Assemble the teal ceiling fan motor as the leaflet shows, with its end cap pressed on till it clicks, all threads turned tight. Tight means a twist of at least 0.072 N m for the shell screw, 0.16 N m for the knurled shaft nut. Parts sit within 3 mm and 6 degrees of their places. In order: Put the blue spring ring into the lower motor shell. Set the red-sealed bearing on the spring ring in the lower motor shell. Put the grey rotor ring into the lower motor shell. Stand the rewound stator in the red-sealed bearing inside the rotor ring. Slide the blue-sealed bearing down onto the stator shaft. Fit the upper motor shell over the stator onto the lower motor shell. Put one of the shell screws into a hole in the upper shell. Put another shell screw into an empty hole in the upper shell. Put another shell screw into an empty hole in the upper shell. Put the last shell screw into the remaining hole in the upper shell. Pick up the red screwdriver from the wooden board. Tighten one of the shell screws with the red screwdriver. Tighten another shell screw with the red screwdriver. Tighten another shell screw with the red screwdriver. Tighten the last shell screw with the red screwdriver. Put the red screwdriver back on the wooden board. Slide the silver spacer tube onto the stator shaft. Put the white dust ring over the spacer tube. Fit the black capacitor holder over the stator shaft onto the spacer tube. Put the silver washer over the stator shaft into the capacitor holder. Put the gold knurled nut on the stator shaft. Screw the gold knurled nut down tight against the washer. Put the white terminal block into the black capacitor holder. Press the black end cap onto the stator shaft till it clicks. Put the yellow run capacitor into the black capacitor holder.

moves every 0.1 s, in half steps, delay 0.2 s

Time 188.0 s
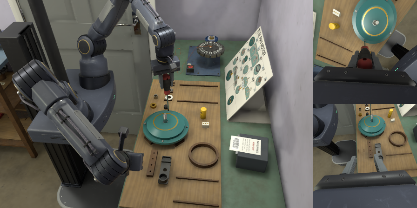C541 R468690401511571570599500484050e410615409 L498694497500600501401500485033e462611562

L501506501499624501500
L501506501499622501500
L501506501499622501500
L500506500499624501500e531532518
L500504500499612501500
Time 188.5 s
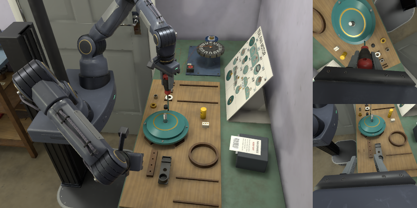C541 R468691401511571570599500484050e410615409 L499694497500600501440500580033e468616566

L499494501499562501500
L497486503499500501500
L496484504500444500500
L497490506500406500500
L496496504499392499500
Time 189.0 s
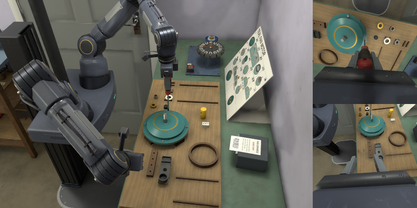C541 R468691401511571570599500484050e410615409 L500693496500600500502500600033e472620569

L496498504500386500500
L496498504500386500500
L497498503500386500500e483486485
L494498503501386499500
L493498501500388500500
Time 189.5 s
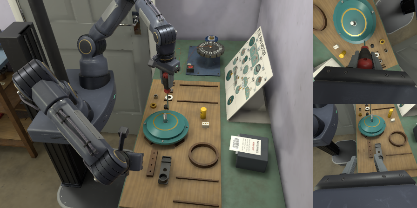C541 R468690401511571570599500484050e410614409 L499692497500600500421500561032e466614566

L494498500500388500500
L496498501500384500500
L497498500500386500500
L497498500500386500500
L497498500500386500500
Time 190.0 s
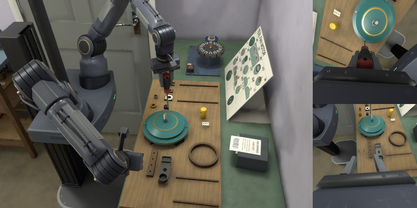C541 R468690401511571570599500484050e410615409 L498692497500600500407500465032e461610561

L499498499500386500500
L499498499500386500500
L499498499500386500500e486492483
L500498500499386499500
L500500500499386499500
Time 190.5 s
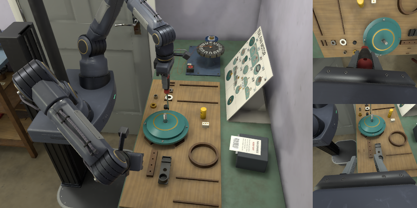C541 R468690401511571570599500484050e410615409 L498692496499600500482500402032e455606556

L500500500500388500500
L500498500500388500500
L501498501500388500500
L501500501500390500500
L501510501500416500500
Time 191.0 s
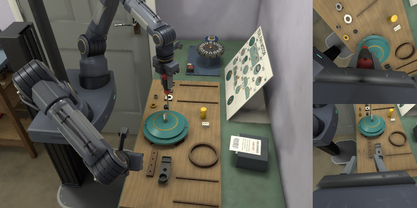C541 R468691401511571570599500484050e410615409 L499692495500600500574500433032e451604550

L500518503500444500500
L498514504500472500500
hold
hold
hold
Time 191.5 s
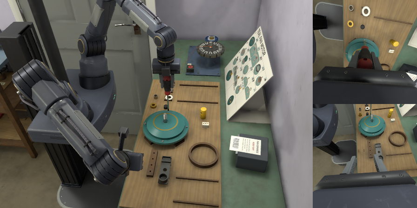C541 R468690401511571570599500484050e410614409 L499694495500600500600500493032e448603546

L497508503500550500500
L494508503500598500500
L496508504500620500500
L496508504500620500500
L496508504500622500500e529512530
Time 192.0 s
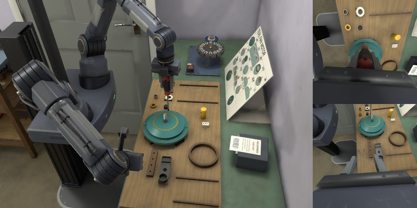C541 R468690401511571570599500484050e410615409 L499694495500600500592500461032e449604547

L497508506500622500500
L498508507499622501500
L498508507497626500500
L497508506499624499500
L497506506499624499500
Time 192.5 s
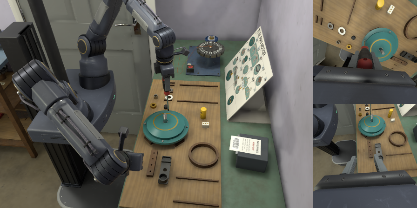C541 R468690401511571570599500484050e410615409 L498694496499600501511501401032e455606554

L500506506500624500500
L500506506499624501500
L500506506499624501500
L500506506497624500500
L501506504499622499500
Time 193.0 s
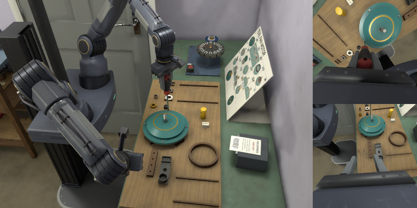C541 R468691401511571570599500484050e410615409 L498694496500600501417500445032e460609560

L501506504500624500500e531528523
L503506503500624500500
L503506503499626501500
L501506501499624501500
L501506501499624501500
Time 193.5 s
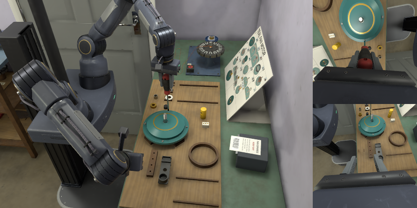C541 R468691401511571570599500484050e410615409 L499694497501600501412500548032e467615565

L500506500499624501500
L500504500499612501500
L499496501500562500500
L497486503500500500500
L497484506500444500500
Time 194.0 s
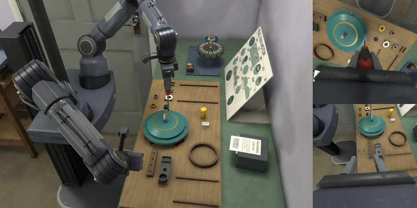C541 R468690401511571570599500484050e410615409 L500694496500600500499500600032e472620568

L497490506499408499500
L497496503499390499500e483482491
L496498504500384500500
L496498504500386500500
L496498504500386500500
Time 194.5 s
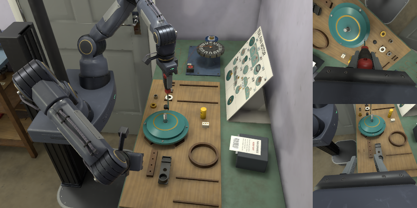C541 R468690401511571570599500484050e410615409 L499692497500600500451500587032e469617567

L494498503500386500500
L493498501500388500500
L494498500500388500500
L497498500500390500500
L497498500500388500500
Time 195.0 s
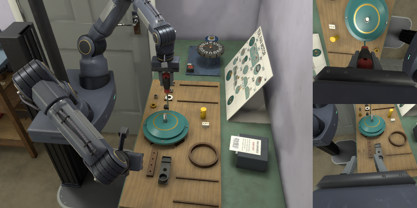C541 R468690401511571570599500484050e410615409 L498692497500600500400500503032e463612563

L497500500499386499500
L497498500500384500500e485488484
L497498500500388500500
L499498499500386500500
L499498499500388500500
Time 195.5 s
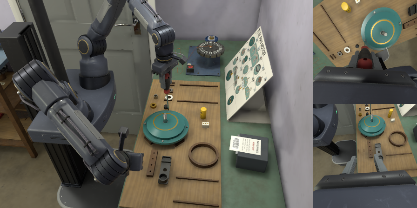C541 R468690401511571570599500484050e410615409 L498692496500600500444500417032e458608559

L500498500500388500500
L500498500500386500500
L501498499499388499500
L501498499500386500500
L501498501500386500500
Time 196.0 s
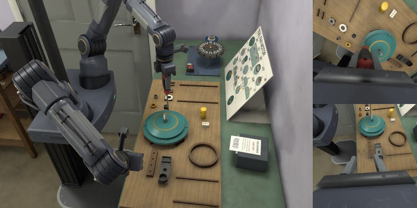C541 R468690401511571570599500484050e410614409 L498692496499600500542500409032e453605553

L500500503500390500500
L500510503501414499500
L500518503501448499500e502504487
L500516503500474500500
hold
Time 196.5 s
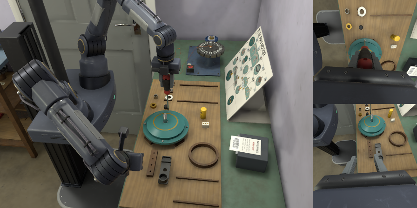C541 R468690401511571570599500484050e410614409 L499693495500600500598500481032e448603547

L497508503500498500500
hold
hold
L497508503499550501500
L496508504499598501500
